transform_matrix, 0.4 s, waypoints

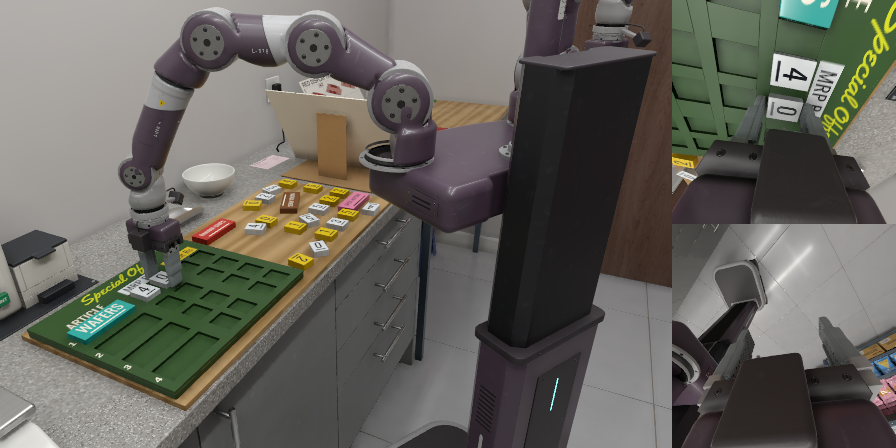R 96 -430 1223, 0 0 -100, 0 -100 0, 94. L 317 565 955, 0 -1 -100, 86 52 -1, 52. Base. Camera -610 729 1493, 76 -47 -44, -53 -85 -2
right matrix: 1.000 -0.005 0.003 0.096 -0.005 -1.000 -0.001 -0.430 0.003 0.001 -1.000 1.223; gripper: 0.094
left matrix: -0.517 0.856 0.000 0.317 0.856 0.517 -0.011 0.565 -0.009 -0.006 -1.000 0.955; gripper: 0.052
base: 0.000 0.000 0.000

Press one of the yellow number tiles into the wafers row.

right matrix: 1.000 -0.005 0.003 0.095 -0.005 -1.000 0.000 -0.430 0.003 0.000 -1.000 1.223
left matrix: -0.433 0.901 0.004 0.327 0.901 0.433 -0.009 0.536 -0.010 0.000 -1.000 0.993; gripper: 0.041
